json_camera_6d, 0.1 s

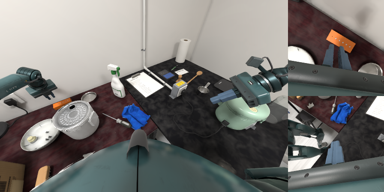R 274 16 371, -70 42 58, 13 -73 68, 0. L -599 5 616, -31 50 81, 60 -56 57, 13. Base. Head -2 47. Camera 580, 0 -68 -74
{"right": {"position": [0.274, 0.016, 0.371], "rotation": [-0.702, -0.547, -0.456, 0.125, -0.725, 0.677], "gripper": 0.000}, "left": {"position": [-0.599, 0.005, 0.616], "rotation": [-0.736, -0.666, 0.122, 0.599, -0.558, 0.574], "gripper": 0.013}, "base": [0.000, 0.000, 0.000], "head": [-0.044, 0.827]}

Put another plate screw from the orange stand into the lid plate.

{"right": {"position": [0.273, 0.016, 0.371], "rotation": [-0.702, -0.547, -0.456, 0.125, -0.725, 0.677], "gripper": 0.003}, "left": {"position": [-0.614, 0.007, 0.632], "rotation": [-0.798, -0.602, 0.003, 0.473, -0.625, 0.621], "gripper": 0.013}, "base": [0.000, 0.000, 0.000], "head": [-0.044, 0.827]}
